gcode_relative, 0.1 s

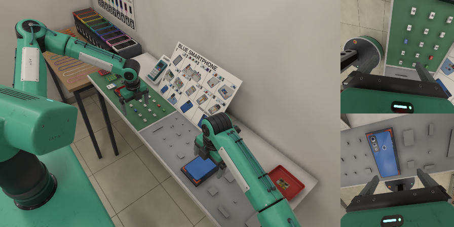R 528 -54 114, 0 0 -100, 0 -100 0, 110. L 486 388 86, 0 0 -100, 100 2 0, 110. Base. Camera 138 -329 839, 43 55 -71, 80 -61 1

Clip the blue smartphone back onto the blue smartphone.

T1 G91 G1 X-0.2 Y-0.6 Z1.1
